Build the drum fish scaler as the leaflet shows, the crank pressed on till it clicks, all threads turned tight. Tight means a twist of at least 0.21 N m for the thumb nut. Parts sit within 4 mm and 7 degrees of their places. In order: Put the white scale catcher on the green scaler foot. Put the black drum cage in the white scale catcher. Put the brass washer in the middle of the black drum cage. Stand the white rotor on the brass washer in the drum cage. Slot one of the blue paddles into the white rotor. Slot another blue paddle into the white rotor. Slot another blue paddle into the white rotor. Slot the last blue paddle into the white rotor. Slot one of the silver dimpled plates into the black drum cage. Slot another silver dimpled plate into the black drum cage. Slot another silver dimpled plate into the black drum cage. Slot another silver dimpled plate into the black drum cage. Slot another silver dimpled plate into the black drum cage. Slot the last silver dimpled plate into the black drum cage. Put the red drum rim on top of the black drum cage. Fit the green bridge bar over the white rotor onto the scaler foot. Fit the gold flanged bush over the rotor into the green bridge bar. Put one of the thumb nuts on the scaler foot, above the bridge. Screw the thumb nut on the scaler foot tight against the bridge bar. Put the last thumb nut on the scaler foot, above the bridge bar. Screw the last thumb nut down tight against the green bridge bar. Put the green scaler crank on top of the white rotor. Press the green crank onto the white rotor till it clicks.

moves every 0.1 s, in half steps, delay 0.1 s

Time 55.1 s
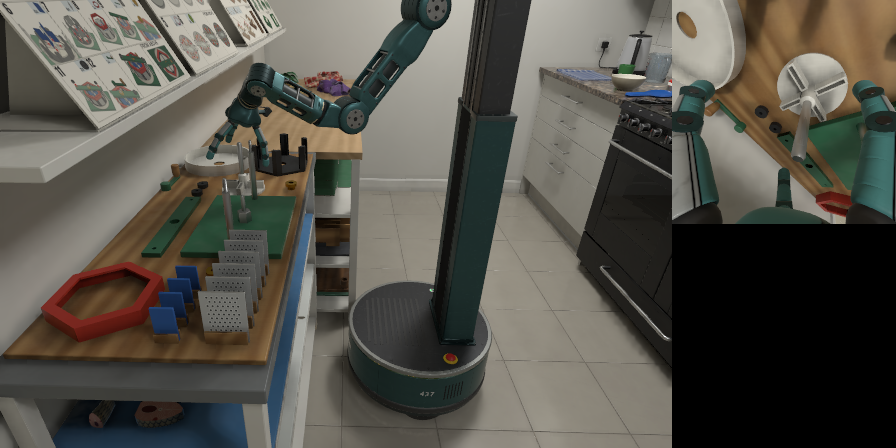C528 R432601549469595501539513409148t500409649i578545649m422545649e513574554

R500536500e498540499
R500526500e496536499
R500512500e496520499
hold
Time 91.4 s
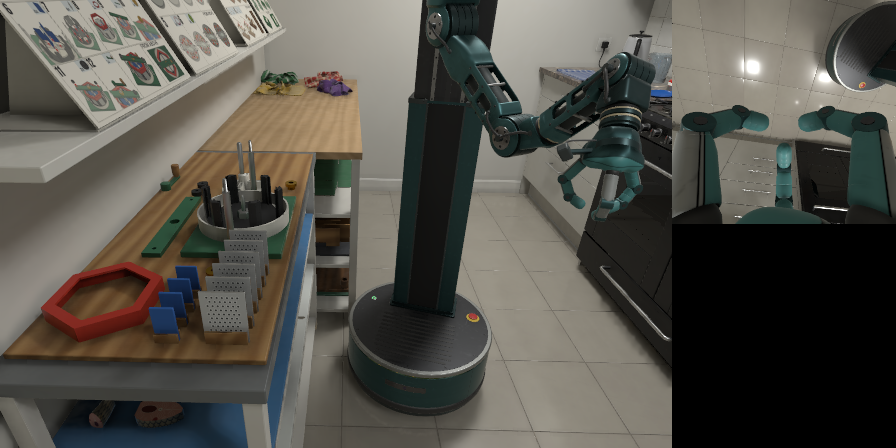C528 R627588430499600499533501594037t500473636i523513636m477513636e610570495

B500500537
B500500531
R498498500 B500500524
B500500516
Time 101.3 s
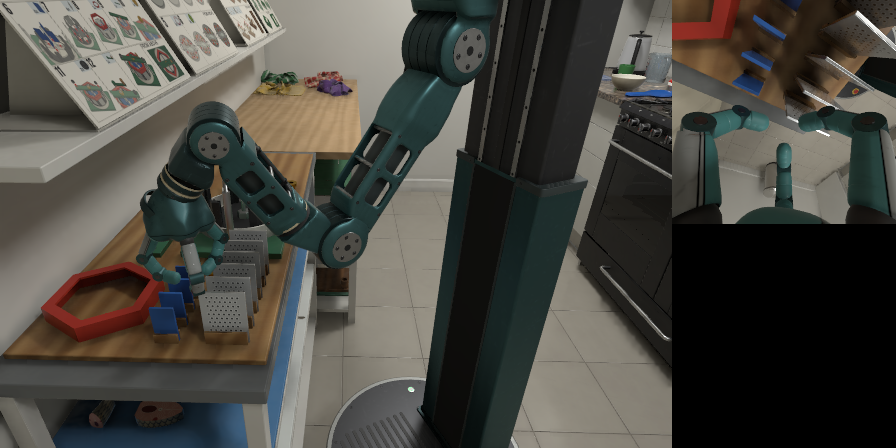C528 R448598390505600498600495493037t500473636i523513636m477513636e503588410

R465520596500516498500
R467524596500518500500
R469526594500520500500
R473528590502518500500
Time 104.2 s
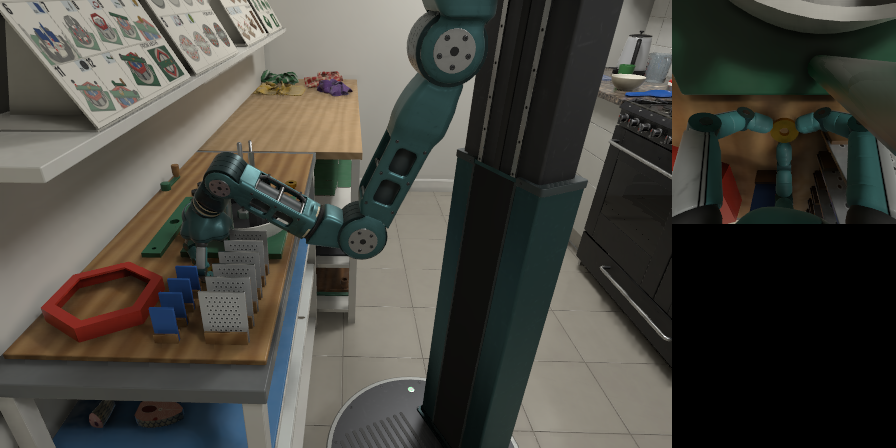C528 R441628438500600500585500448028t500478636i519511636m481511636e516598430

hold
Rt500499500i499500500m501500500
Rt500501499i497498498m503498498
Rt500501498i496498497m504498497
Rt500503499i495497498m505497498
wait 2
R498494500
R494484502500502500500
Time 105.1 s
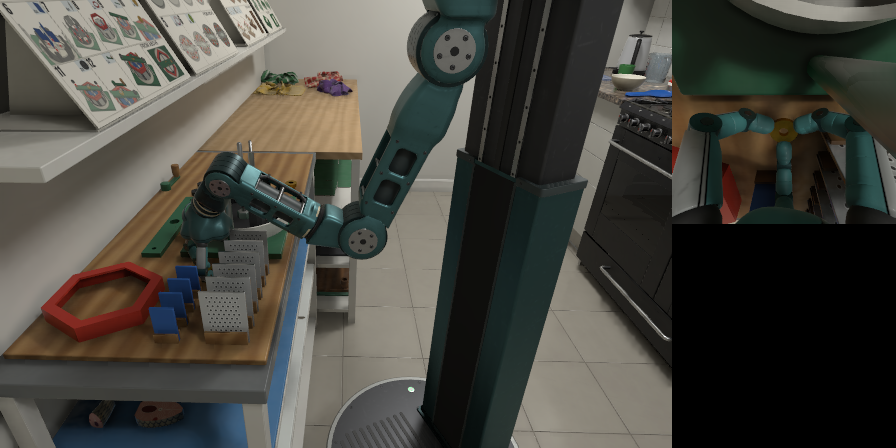C528 R441628438500600500585500448026t500479636i518510636m482511636e516598430

R478474506502506500500
R462464512502512500500
R452456517500518502500
R446450525500522502500
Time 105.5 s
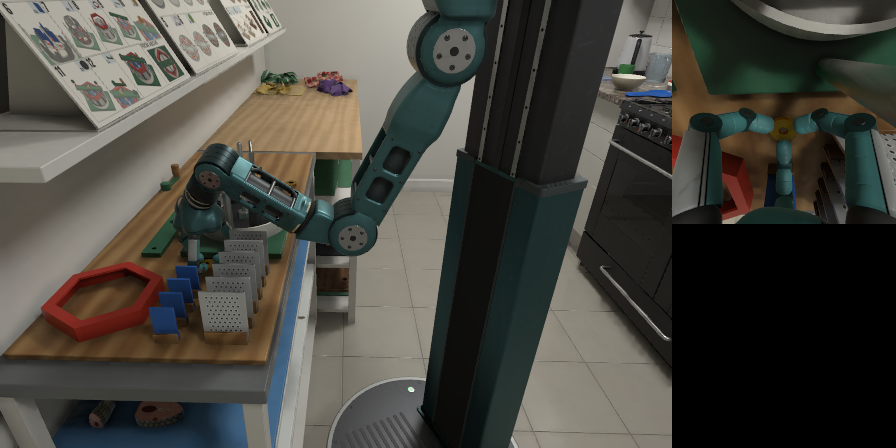C528 R435622440500600501582500442025t500479636i518510636m482510637e507593430

R452452529502520502500
R460456533502518502500
R472460534500516502500
R483460538500516502500
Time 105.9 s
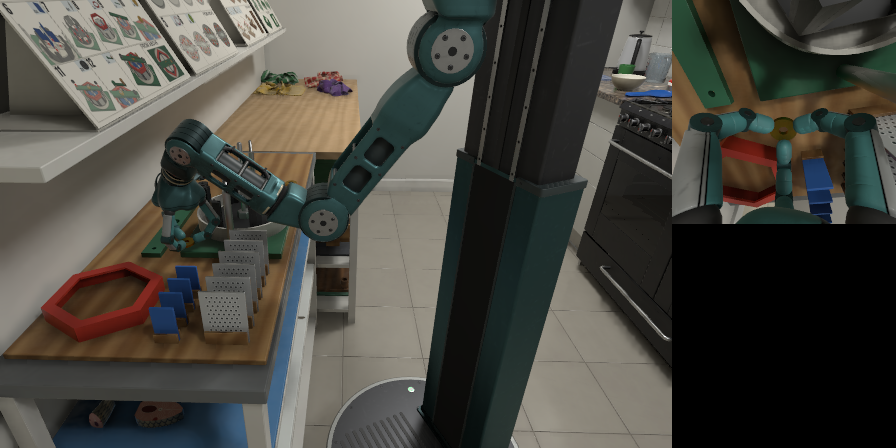C528 R426613445499600501573502432025t500479636i518510636m482510637e497588432

R493462542502516502500
R499464544502516502500
R509466548500518502500
R517466550498520500500
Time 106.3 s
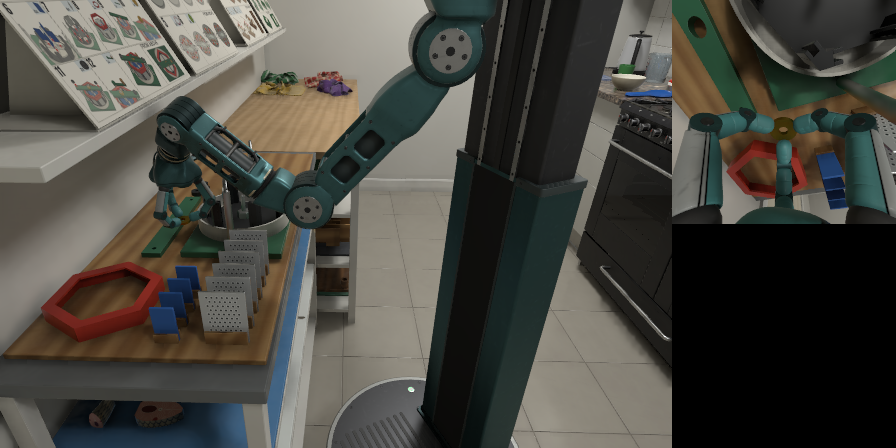C528 R424605454498600502565503424025t500479636i518510636m482510637e492584435

R527470552498522500500
R533476554500524498500
R541484557500526498500
R547490561498528498500
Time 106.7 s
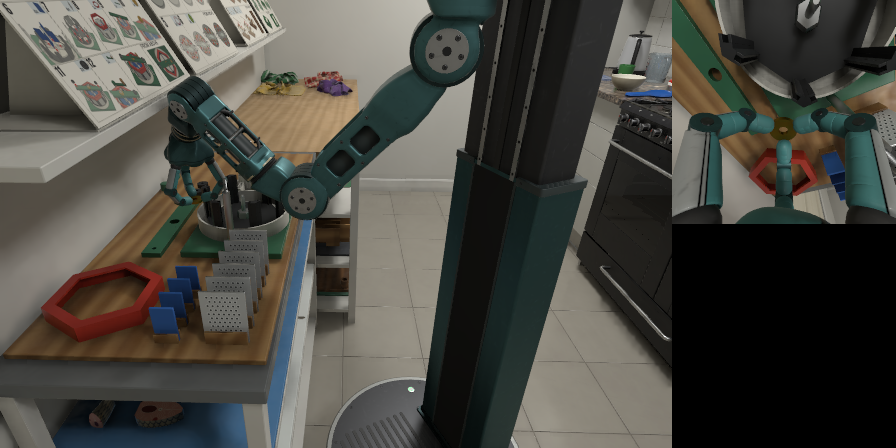C528 R430598467498600501549502413025t500479636i518510636m482510637e491582442

R555502567498532498500
R559508571500532498500
R559514565500530496500
R549516555500526498500
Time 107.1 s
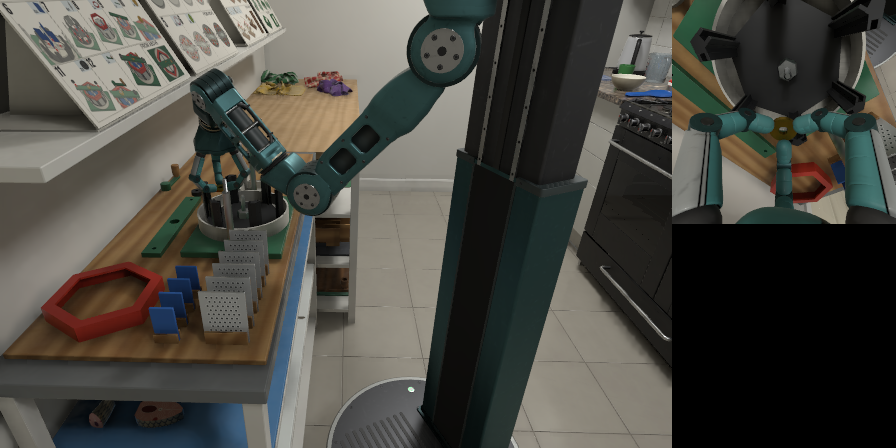C528 R441598480499600500530501405025t500478636i518510636m482510637e494584448

R528528532500514498500
R512536510
R502524500
hold
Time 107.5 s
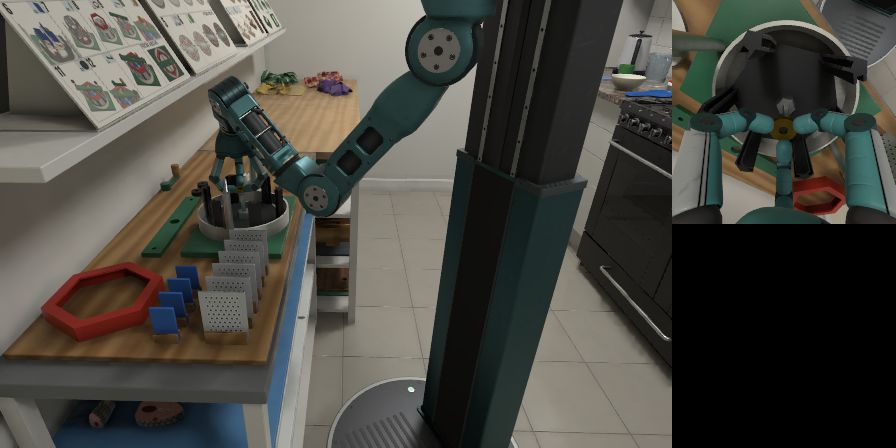C528 R448604488500600500519500402025t500478636i518510636m482510637e499586450

R498500500i497497497m504497497
R500500500
R500500500500502500500
R504500498498502502500i497497498m503497497
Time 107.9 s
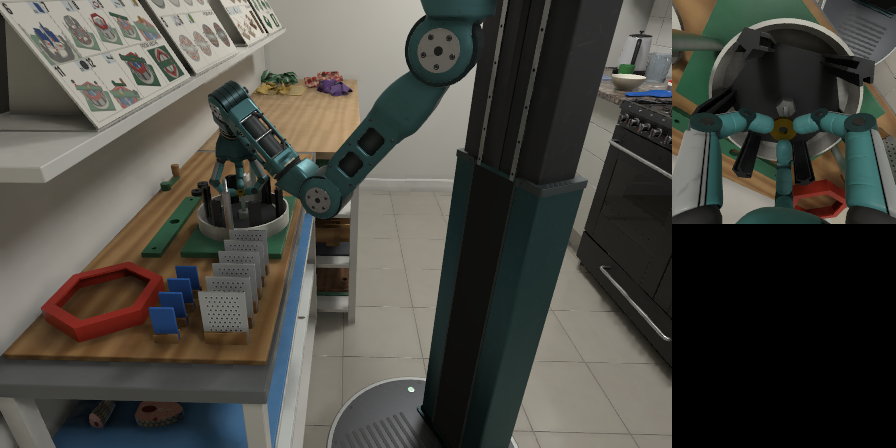C528 R448605488500600500519500402025t500478637i518510636m482510636e499587450

R506500498498500502500i497497498m503497497
Ri497497498m503496497
R502502500i497497498m503496498
R502506500i497497498m503496498
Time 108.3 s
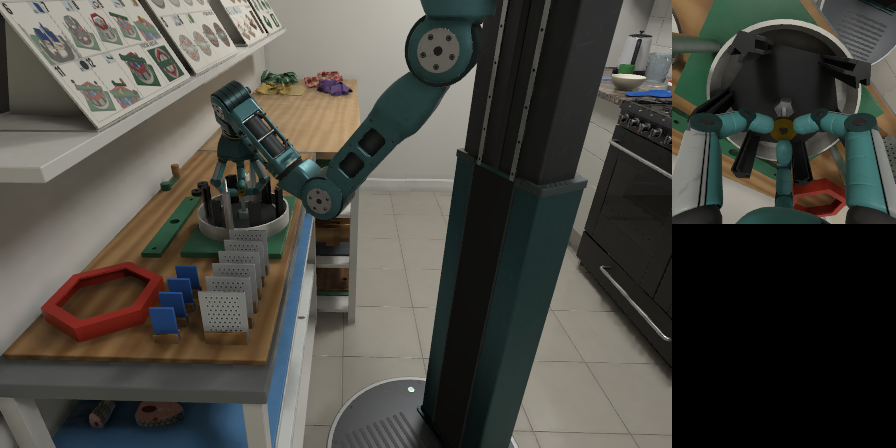C528 R448605487500600499518499402025t500478637i518510636m482510636e500587450

R500508500i497497498m503496498
R500510500i497497498m503496498
R500514500i497497498m503496498
R500520500i497497498m503496498
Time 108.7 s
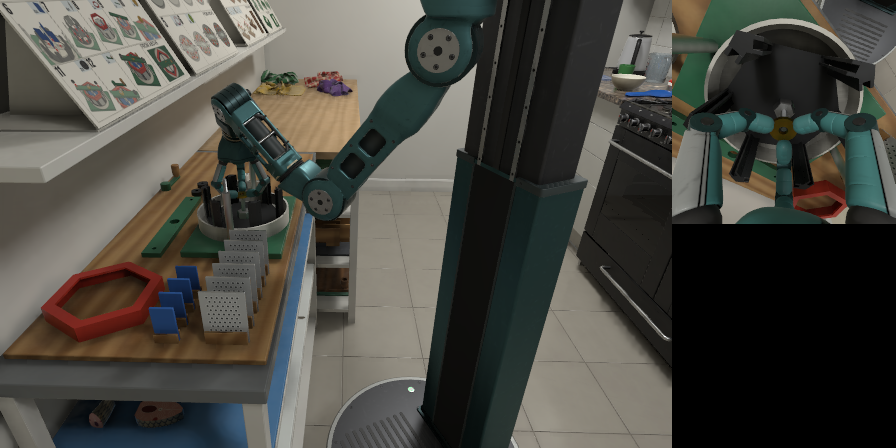C528 R448607487500600499518499402025t500478637i518510636m482510636e501588450

R500526498t500503498i497497498m503496498
R500532498i497497498m503496498
R500534500i497497498m503496497
R500526500i497497498m503496497
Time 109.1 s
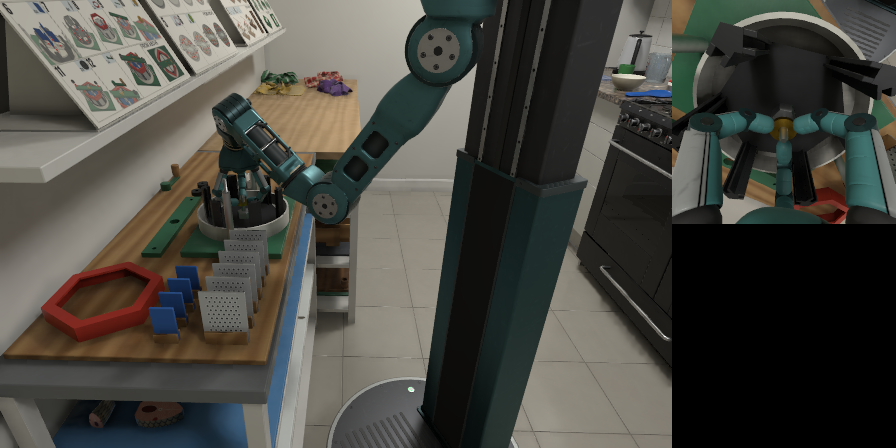C528 R448612487500600499518499402025t500478636i518510636m482510636e503589449

R500516500i497497498m503496497
Ri497497498m503496498
Rt500502498i497497498m503496498
Rt500503498i497497498m503496498
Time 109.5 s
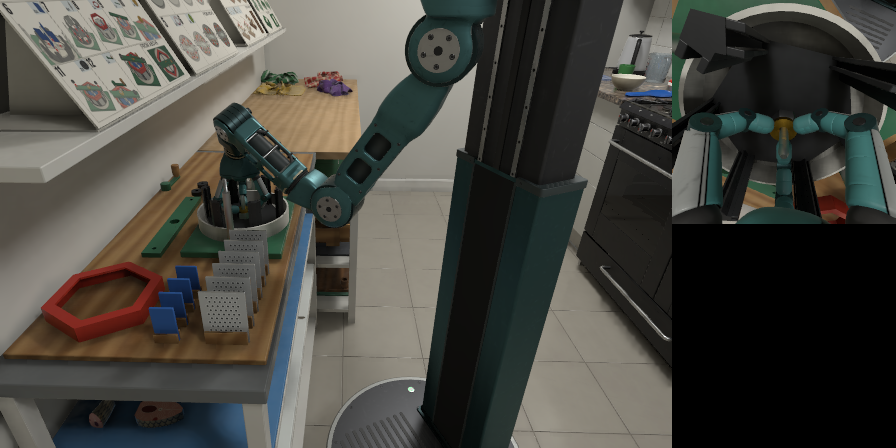C528 R448616487500600499518499402025t500478636i518510636m482510636e505591448

Ri497497498m503496498
Rt500502499i498498499m502497499
Rt500501500i499499500m501499500
Rt500499500i501500500m499500500
Rt500498500i501501500m499501500
Rt500497500i502501500m498501500
Rt500497500i503502500m497502500
Rt500496500i505503500m496502500
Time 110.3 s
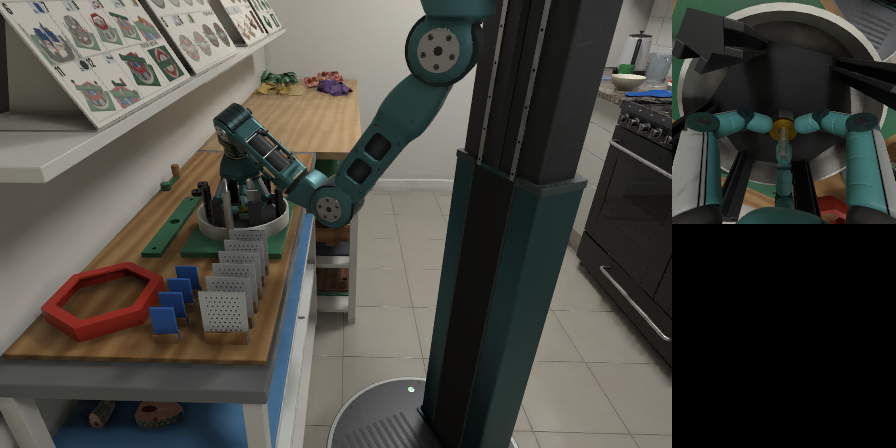C528 R448616487500600499518499402030t500476636i519511636m480511636e505591448

Rm496502500
hold
hold
hold
hold
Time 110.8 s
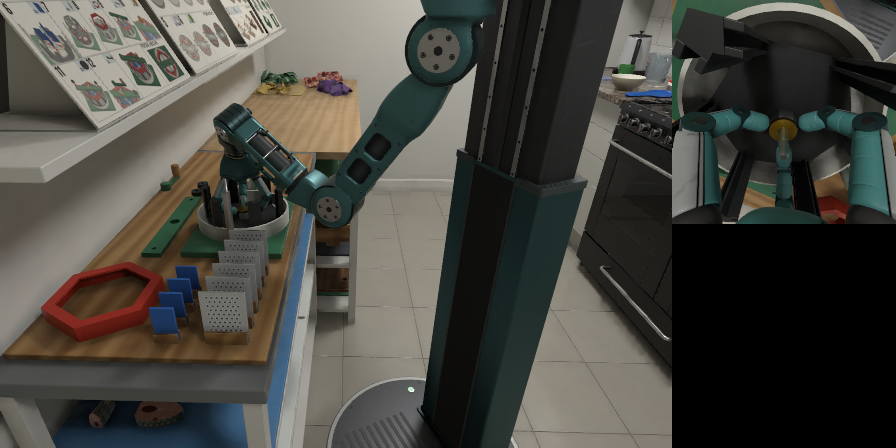C528 R448616487500600499518499402038t500473636i524514636m477514636e505591448

R500482500t500501500i499499500m501499500
R500460500t500504499i497498499m503498499
R500444500t500503500i498499500m502499500
R500438502t500501500
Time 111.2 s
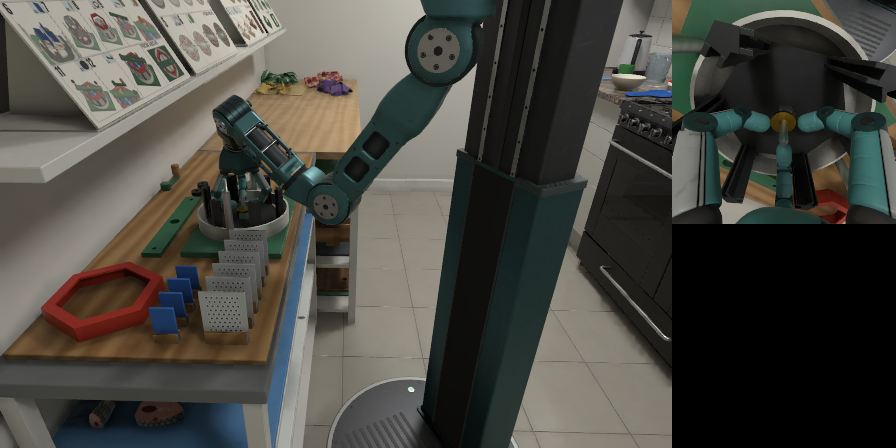C528 R448611487499600499518499402034t500475636i522513636m478513636e503590449

R498436510500498500500t500502500i497498499m503498499
R492438522t500499500i499500500m501500500
R485442544500494500500t500501500i497498499m503498499
R477446564500490500500i500500501m500500501
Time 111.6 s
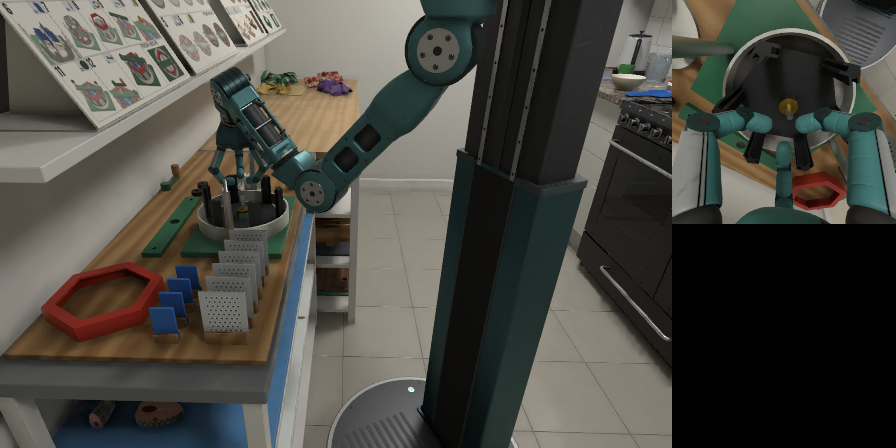C528 R447596492499600499521500402030t500476636i520512636m480512636e495582455

R475446576500488502500i498499500m502499500
R475448580500488502500i501500501m499501501
R479454578500488502500
R483462572500490502500
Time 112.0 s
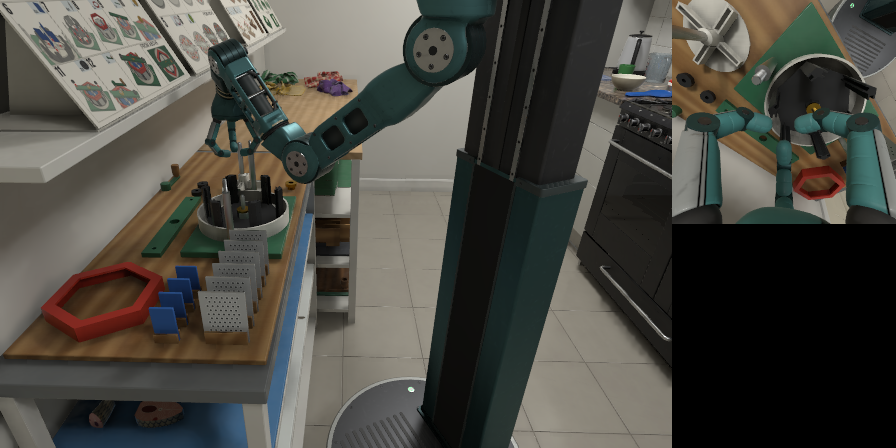C528 R442586507499600499528499404029t500476636i519511636m481511636e490574464

R489474562502490502500
R493484552502492502500
R495496548502494502500
R497504550502492502500
